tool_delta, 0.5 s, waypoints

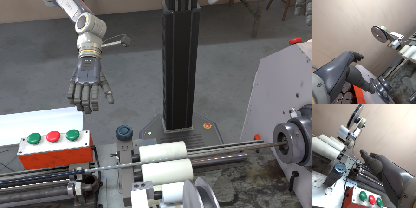R -181 565 606, 0 93 -38, 2 -37 -93, 0, tips 65 95 80, 23 81 105, 5 84 111, -13 78 106, -32 69 91. L 318 309 620, -5 96 -29, 15 30 94, 96, tips 15 12 123, 21 -106 124, 4 -106 125, -13 -107 122, -28 -104 102. Camera 1634, -2 67 74, 100 3 0

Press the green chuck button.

R413483521501501504500i499499500m500500500r500499500l500501500 L500500500
